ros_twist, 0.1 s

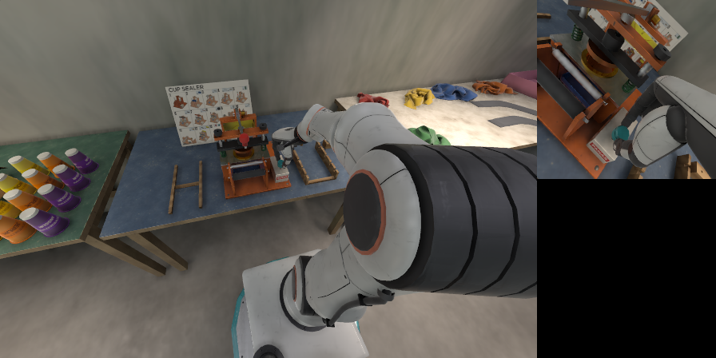R 536 -60 118, 2 1 -100, 97 24 2, 13, tips 21 42 176, 22 88 178, 9 64 89, -15 61 79, -31 59 72. Base. Head -15 50. Camera 15 136 658, 62 -17 -77, -26 -97 0

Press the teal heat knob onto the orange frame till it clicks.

twist: {linear: {x: -0.001, y: 0.000, z: -0.023}, angular: {x: 0.00, y: 0.00, z: 0.00}}
gripper: {position: 0.000}
thumb: {thumb_x: 0.000, thumb_y: 0.000, thumb_z: 0.000}
index: {index_x: 0.000, index_y: 0.000, index_z: 0.000}
middle: {middle_x: 0.000, middle_y: 0.000, middle_z: 0.000}
ring: {ring_x: 0.000, ring_y: 0.000, ring_z: 0.000}
little: {little_x: 0.000, little_y: 0.000, little_z: 0.000}
cmd_vel: {linear: {x: 0.000, y: 0.000}, angular: {z: 0.00}}
head: {pan: 0.00, tilt: 0.00}
